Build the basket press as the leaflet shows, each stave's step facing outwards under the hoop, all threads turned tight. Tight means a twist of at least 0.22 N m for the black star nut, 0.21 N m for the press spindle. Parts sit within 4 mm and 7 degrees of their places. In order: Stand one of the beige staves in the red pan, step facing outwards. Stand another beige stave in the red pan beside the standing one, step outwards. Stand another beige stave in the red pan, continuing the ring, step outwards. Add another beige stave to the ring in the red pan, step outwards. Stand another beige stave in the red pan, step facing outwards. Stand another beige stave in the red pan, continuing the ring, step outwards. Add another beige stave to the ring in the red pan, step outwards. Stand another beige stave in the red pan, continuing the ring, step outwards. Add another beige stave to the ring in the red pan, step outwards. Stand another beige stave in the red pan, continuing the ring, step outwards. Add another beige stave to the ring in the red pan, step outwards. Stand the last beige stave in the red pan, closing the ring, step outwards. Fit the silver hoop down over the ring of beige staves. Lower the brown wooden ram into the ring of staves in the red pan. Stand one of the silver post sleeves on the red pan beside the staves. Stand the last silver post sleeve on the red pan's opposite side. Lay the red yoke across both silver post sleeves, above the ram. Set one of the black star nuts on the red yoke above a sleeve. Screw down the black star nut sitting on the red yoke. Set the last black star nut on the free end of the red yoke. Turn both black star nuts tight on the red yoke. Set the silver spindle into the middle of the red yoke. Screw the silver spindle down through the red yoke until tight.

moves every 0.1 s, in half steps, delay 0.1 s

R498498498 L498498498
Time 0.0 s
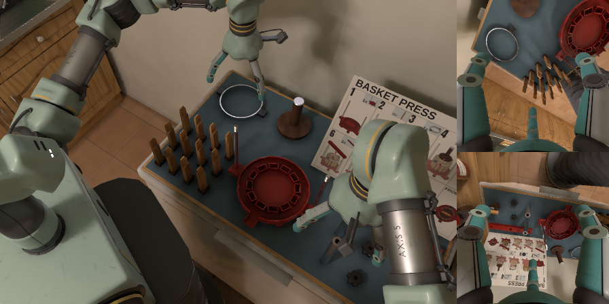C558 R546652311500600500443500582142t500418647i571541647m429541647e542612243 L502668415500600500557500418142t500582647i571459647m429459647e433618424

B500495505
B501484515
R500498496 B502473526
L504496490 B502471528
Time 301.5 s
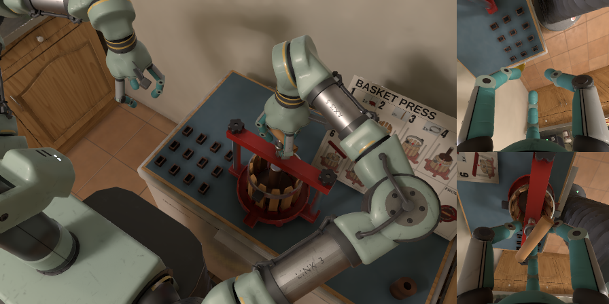C558 R523666364499600499418498443043t500470647i524514646m475515646e556621303 L442658393501600500453500412046t500531646i527484647m473485647e372602401

R496496496
R494492492502500498500
R492484490
R492476490
R492462492
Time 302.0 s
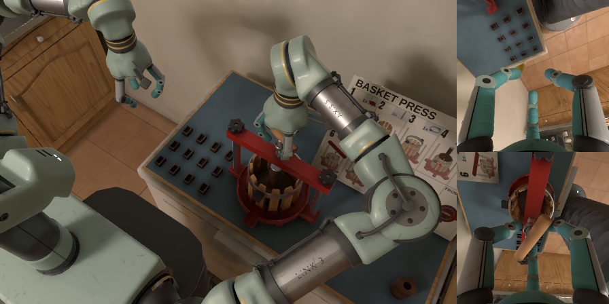C558 R523666364499600499418499443044t500470647i526515647m474515647e556620303 L442658393501600500453500412046t500531646i527484647m473485647e372602401

R494450496
R496446498
R498454498
R500468498
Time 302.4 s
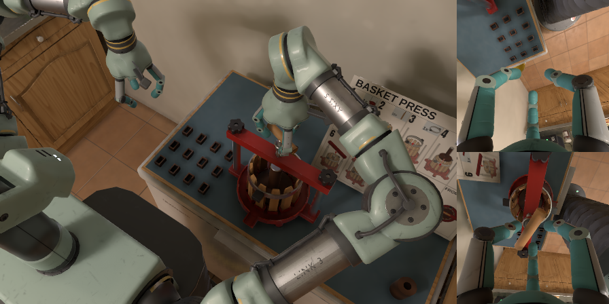C558 R522659363500600500418500443044t500470647i526515647m474515646e554615303 L442658393501600500453500412046t500531646i527484647m473485647e372602401

R500482498
R500490496
hold
hold
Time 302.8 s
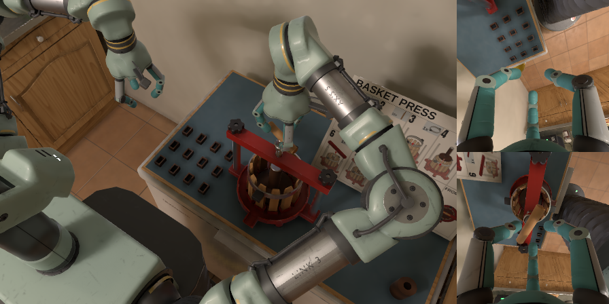C558 R522656363500600500418500443044t500470647i526515647m474515646e554614302 L442658393501600500453500412046t500531646i527484647m473485647e372602401

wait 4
R500498498
hold
hold
R498498496500484500500t500506500i495497500m504497500
R494498492500468500500
R485498487500456500500t500506500i495497500m504498500
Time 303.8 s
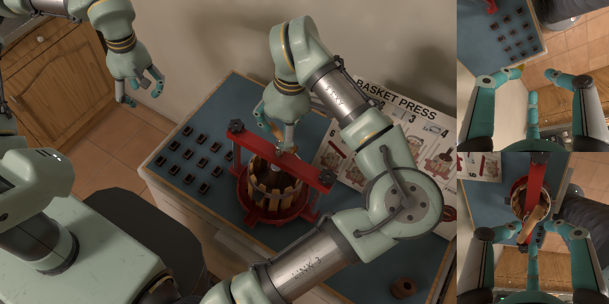C558 R522656363500600500419500442042t500471647i525514647m475515647e554613302 L442658393501600500453500412046t500531646i527484647m473485647e372602401

R477498483500450500500t500506500i495497500m504498500
R471498479502448500500t500505500i495497500m504498500
R471498479502448500500t500506500i495497500m504498500
R473502481500448500500t500505500i495497500m504498500
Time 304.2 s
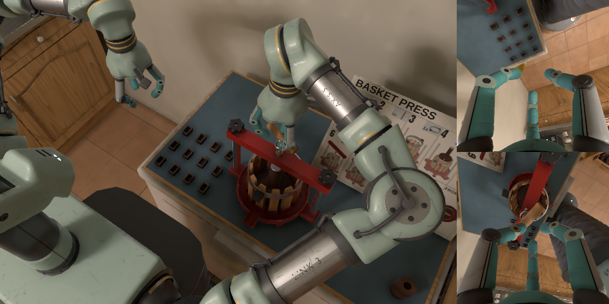C558 R520656361500600500435500424028t500480647i519511647m480512647e554613302 L442658393501600500453500412046t500531646i527484647m473485647e372602401

R477508483500448500500t500505500i495497500m504498500
R484518489500448500500t500505500i495497500m504497500
R490524494500448500500t500505500i495497500m504497500
R492528504500448500500t500505500i495497500m504497500
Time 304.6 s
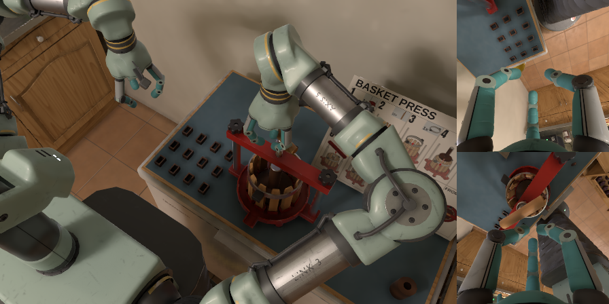C558 R516657359500600500459500409016t500486647i513507647m484509647e554612301 L442658393501600500453500412046t500531646i527484647m473485647e372602401

R491528514500450500500m505498500
R489522530500464500500m505498500
R492512544500478500500t500502499i497498498m502499499
R504504560t500500499i500500499m502498500
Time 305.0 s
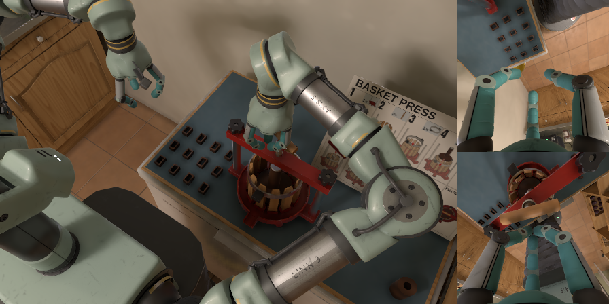C558 R515661361500600500484500401005t500491647i508505647m489506647e554614303 L442658393501600500453500412046t500531646i527484647m473485647e372602401

R522502565
R544502558t500499500
R564502544
R581504521t500499501i503498502
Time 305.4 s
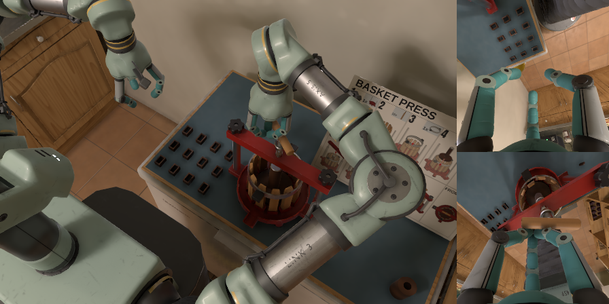C558 R516662370500600499488499401004t500491646i504509645m490505647e550614309 L442658393501600500453500412046t500531646i527484647m473485647e372602401

R590506497i507496503
R581508465i507497503m502501499
R564504438i508497502
R533504419i508497502
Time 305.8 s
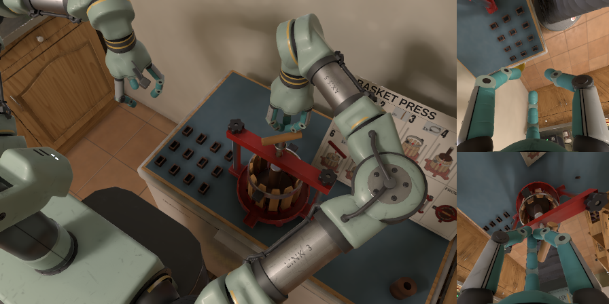C558 R528663372500600499488499401003t500490647i505505646m490504647e552614306 L442658394501600500453500412046t500531646i527484647m473485647e372602401

R505500412i506499502m501501500
R473504415i500501500m503507501 L498496494
R449506426i497502499m502509502
R432506453m500507502
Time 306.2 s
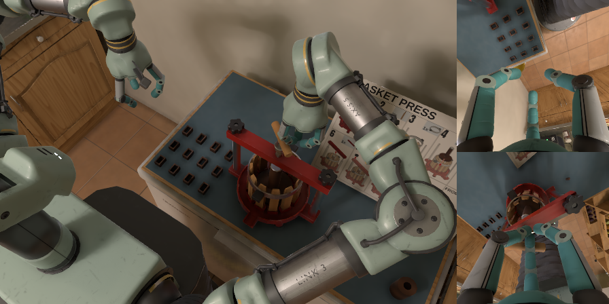C558 R531663361500600500488500401005t500489647i512503648m491500646e558615296 L442658394501600500453500412046t500531646i527484647m473485647e372602401

R421506479m500507502
R420506511m498505502
R425504539
R444502560i499500500m499499500
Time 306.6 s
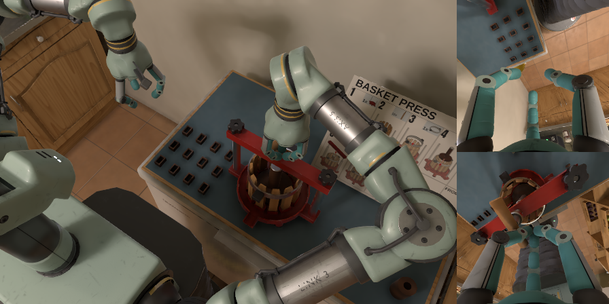C558 R521664356500600500488500401004t500491646i509505647m493507647e557615297 L443658393500600500453500412046t500531646i527484647m473485647e372602401

R467502575m499497499
R501502578
R529502573
R556502554t500497501
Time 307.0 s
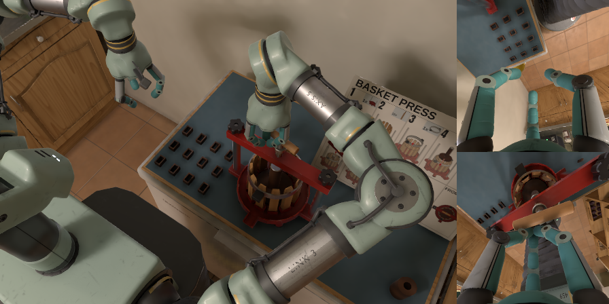C558 R515665366500600500488500401003t500492646i508505647m492505647e552615307 L442658393501600500453500412046t500531646i527484647m473485647e372602401

R573502533i502497500
R584506507t500499500i505496501
R587508481t500501500i507496502
R572506451i507497502
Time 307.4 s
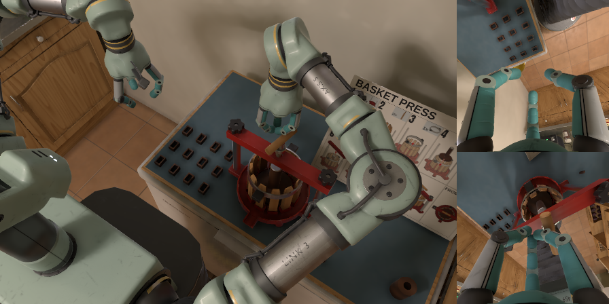C558 R523665373500600499488499401004t500489647i503506645m490504647e551615309 L442658393501600500453500412046t500531646i527484647m473485647e372602401

R551504428i508497502
R519502415i507498502e540516432
R491502410i502500501m502503501
R463506417i498502500
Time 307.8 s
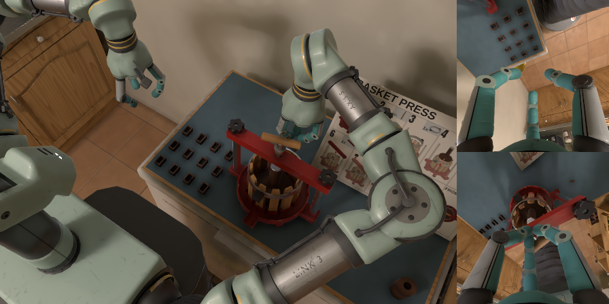C558 R532665365500600500488500401006t500489647i511502647m490497645e558616297 L442658394501600500453500412046t500531646i527484647m473485647e372602401

R441506434m500507501
R425506465m501507501
R418506493m501508501
R421504525m500506501
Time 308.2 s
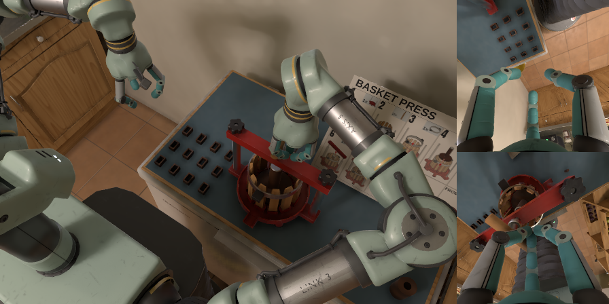C558 R526666355500600500488500401003t500490647i509505647m493503646e559617294 L442658393501600500453500412046t500531646i527484647m473485647e372602401

R434502549m499502501
R457502568m499498500
R483502577m499497500
R515502575t500497501
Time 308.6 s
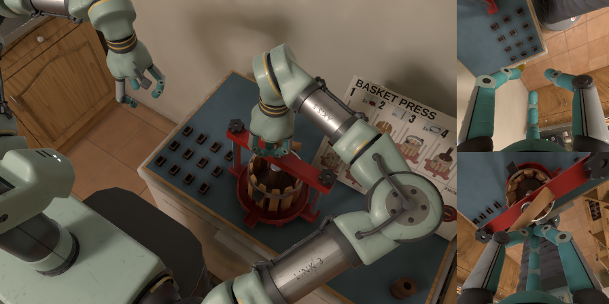C558 R515667361500600500488500401003t500493646i509505647m492508647e555617304 L442658393501600500453500412046t500531646i527484647m473485647e372602401

R541502567
R564502546t500497501m500499500
R581504523t500499500i502497500
R588508495i506495501
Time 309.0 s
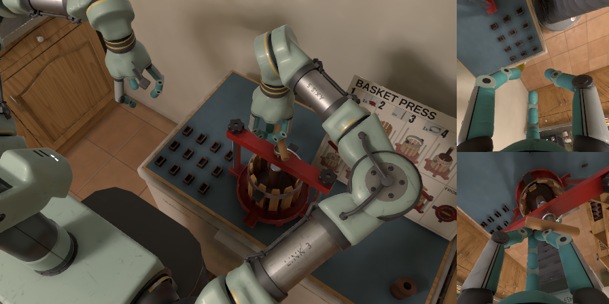C558 R518667372500600499488499401005t500490647i502511645m490505647e551616310 L442658393501600500453500412046t500531646i527484647m473485647e372602401

R583508467t500501500i507497502
R564504440i508497502
R537504421i508497502
R505500414
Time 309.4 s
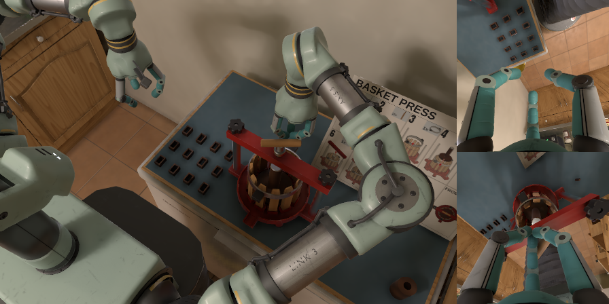C558 R531668370500600499488500401003t500490647i507504646m491504647e555617304 L442658394500600500453500412046t500531646i527484647m473485647e372602401

R477504411i500501500m501505500
R451506424i498502500m501506501
R432506447i497502500m500507501
R421506479m501507501
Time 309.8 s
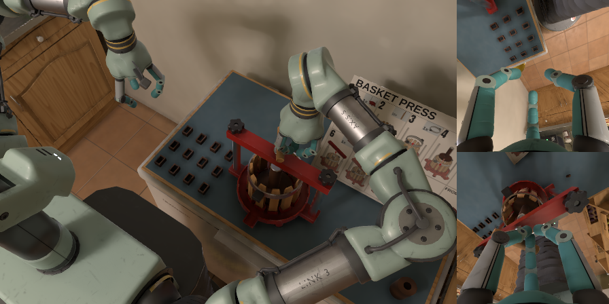C558 R530668358500600500488500401004t500490647i510504647m491500646e559618294 L442658393501600500453500412046t500531646i527484647m473485647e372602401

R418504509m501507501
R427502539
R442502558m499500500
R469502571m499497500
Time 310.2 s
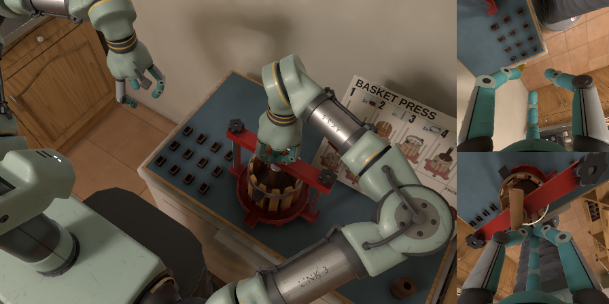C558 R519669357500600500488500401003t500492646i508505647m493508647e557618299 L443658393500600500453500412046t500531646i527484647m473485647e372602401

R495502576t500497501
R519502567
R530500551t500497501
R525490529
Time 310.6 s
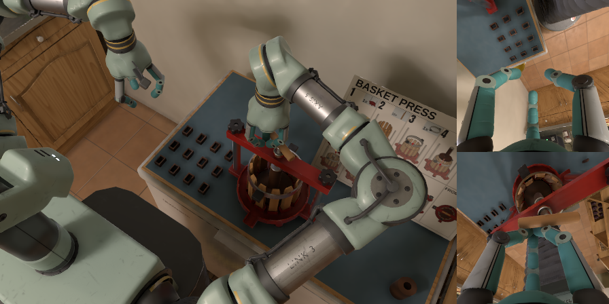C558 R516670369500600499488499401004t500490647i506509647m492505647e551618310 L442658393501600500453500412046t500531646i527484647m473485647e372602401

R517482513t500501500
R506468504t500501500i505494501
R498458496i504496500
R496462492i503498500
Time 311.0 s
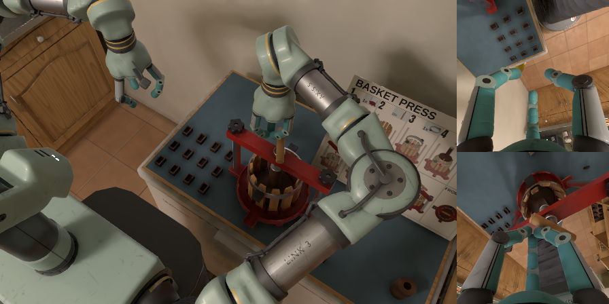C558 R518667373500600500488500401003t500490647i508504647m491505647e550615310 L442658394501600500453500412046t500531646i527484647m473485647e372602401

R494474492i501500500
Ri500501500
Ri499501500
Ri499501500
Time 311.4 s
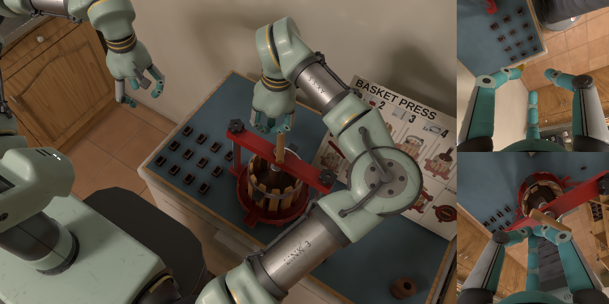C558 R518663372500600500488500401004t500490647i509504647m492505647e550614310 L442658393501600500453500412046t500531646i527484647m473485647e372602401

hold
R502498496500496500500t500496500i503502500m497502500
R504498492500478500500t500488500i511506500m490506500
R508496488500452500500t500480500i517510500m483510500
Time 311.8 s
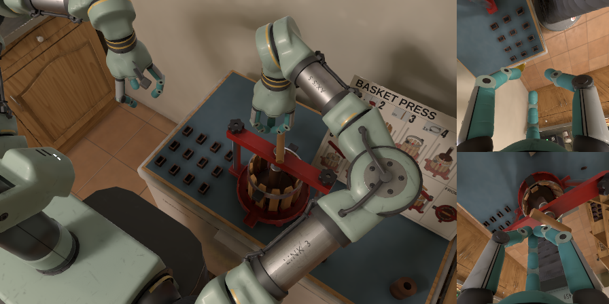C558 R518663372500600500488500401005t500490647i509505647m491505647e550613310 L442658394501600500453500412046t500531646i527484647m473485647e372602401

R513496481500418500500
R517496477500392500500
R521498473500374500500m496502500
R523498473500366502500
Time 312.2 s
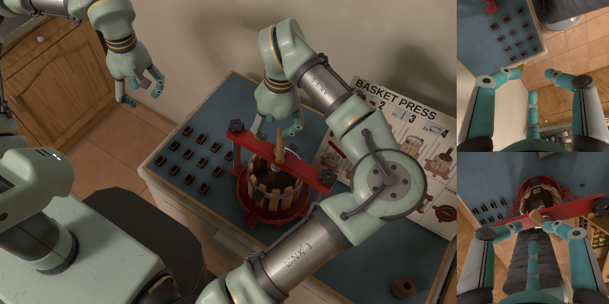C558 R519663370500600500523500403041t500471647i524514647m476514647e550612308 L442658393501600500453500412046t500531646i527484647m473485647e372602401

R523496473500362502500
R521496473500364502500
R519496475502378500500
R515496479502400500500
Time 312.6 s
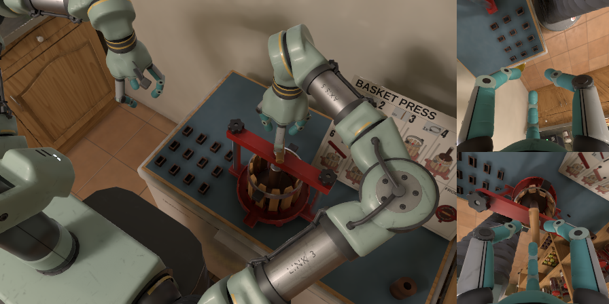C558 R523663366500600500586500448044t500470647i526515647m474515647e553610301 L442658393501600500453500412046t500531646i527484647m473485647e372602401

R511498484500432500500
hold
hold
hold
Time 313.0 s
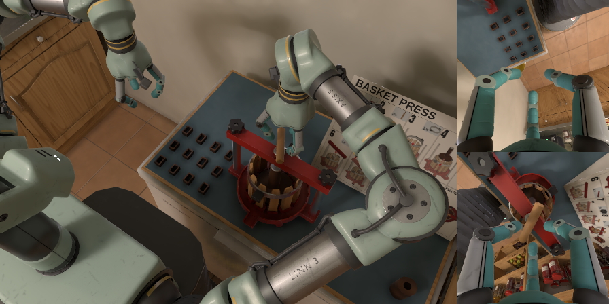C558 R525663364500600500598500483044t500470647i526515647m474515647e553609299 L442658393501600500453500412046t500531646i527484647m473485647e372602401

hold
hold
R498508498500498500500
R498522498
R498542498500496500500
